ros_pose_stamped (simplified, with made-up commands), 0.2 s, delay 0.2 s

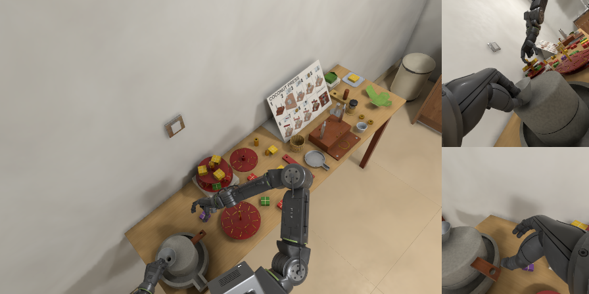R 505 -124 981, -5 60 -80, 100 8 0, 54, tips 13 6 105, 20 73 105, 5 73 105, -8 34 56, -18 32 50. L 451 115 947, 32 -51 -80, -46 65 -60, 0, tips 13 -32 104, 20 -42 105, 5 -43 106, -9 -36 47, -18 -35 43. Base. Camera -59 49 2257, 49 -31 -81, -65 -75 -11
right_pose: {position: {x: 0.5053, y: -0.1244, z: 0.9809}, orientation: {x: -0.642, y: -0.698, z: -0.214, w: 0.233}}
right_gripper: {position: 0.0541}
right_thumb: {thumb_x: 0.0129, thumb_y: 0.0059, thumb_z: 0.1046}
right_index: {index_x: 0.0196, index_y: 0.0726, index_z: 0.1051}
right_middle: {middle_x: 0.0055, middle_y: 0.0726, middle_z: 0.1054}
right_ring: {ring_x: -0.0081, ring_y: 0.0337, ring_z: 0.0556}
right_little: {little_x: -0.0178, little_y: 0.0325, little_z: 0.0501}
left_pose: {position: {x: 0.4512, y: 0.1150, z: 0.9473}, orientation: {x: -0.283, y: 0.905, z: -0.308, w: 0.080}}
left_gripper: {position: 0.0000}
left_thumb: {thumb_x: 0.0126, thumb_y: -0.0320, thumb_z: 0.1042}
left_index: {index_x: 0.0204, index_y: -0.0415, index_z: 0.1054}
left_middle: {middle_x: 0.0051, middle_y: -0.0433, middle_z: 0.1056}
left_ring: {ring_x: -0.0086, ring_y: -0.0360, ring_z: 0.0469}
left_little: {little_x: -0.0182, little_y: -0.0348, little_z: 0.0430}
base: {forward: 0.0000, left: 0.0000, turn_left: 0.000}

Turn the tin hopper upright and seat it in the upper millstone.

right_pose: {position: {x: 0.5060, y: -0.1246, z: 0.9806}, orientation: {x: -0.642, y: -0.698, z: -0.214, w: 0.233}}
right_thumb: {thumb_x: 0.0130, thumb_y: 0.0060, thumb_z: 0.1046}
right_index: {index_x: 0.0196, index_y: 0.0732, index_z: 0.1059}
right_middle: {middle_x: 0.0055, middle_y: 0.0727, middle_z: 0.1054}
right_ring: {ring_x: -0.0082, ring_y: 0.0337, ring_z: 0.0551}
right_little: {little_x: -0.0173, little_y: 0.0325, little_z: 0.0494}
left_pose: {position: {x: 0.4519, y: 0.1144, z: 0.9472}, orientation: {x: -0.283, y: 0.905, z: -0.307, w: 0.080}}
left_thumb: {thumb_x: 0.0161, thumb_y: -0.0473, thumb_z: 0.0982}
left_index: {index_x: 0.0176, index_y: -0.0332, index_z: 0.1023}
left_middle: {middle_x: 0.0047, middle_y: -0.0376, middle_z: 0.1019}
left_ring: {ring_x: -0.0087, ring_y: -0.0363, ring_z: 0.0468}
left_little: {little_x: -0.0179, little_y: -0.0348, little_z: 0.0429}
